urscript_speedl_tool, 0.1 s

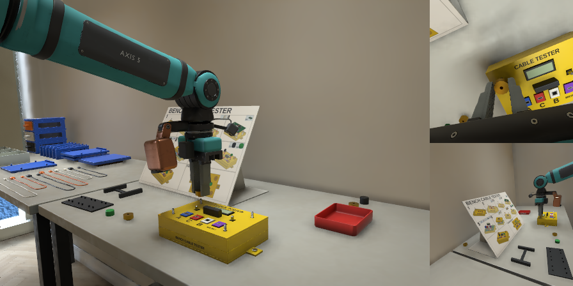R -38 199 708, 0 100 0, 61 0 -79, 24. Camera 281, 0 13 99, 100 3 0

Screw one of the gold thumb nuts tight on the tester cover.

speedl(in_tool([0.000, 0.005, 0.013, 0.00, 0.00, 0.00]), a=5)
rq_move(221)
